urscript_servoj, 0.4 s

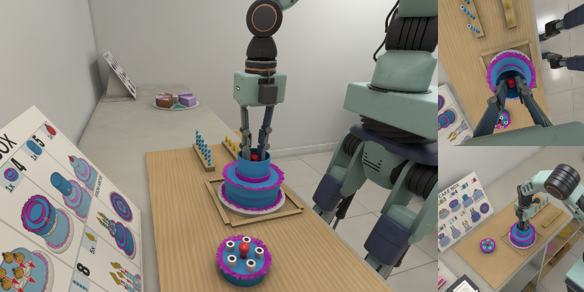R joints -33 37 -36 117 36 38 63, 460 25 131, 0 0 -100, -100 0 0, 24. Torso joints 427. Base. Camera 708 508 383, -29 -87 -40, -95 31 2
servoj([-0.5786, 0.6517, -0.6360, 2.0341, 0.6324, 0.6601, 1.0972])
rq_move(210)
set_torso([0.427])
set_base([0.000, 0.000, 0.0000])

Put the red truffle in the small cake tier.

servoj([-0.5414, 0.6964, -0.5882, 2.0357, 0.6780, 0.6088, 1.0603])
rq_move(214)
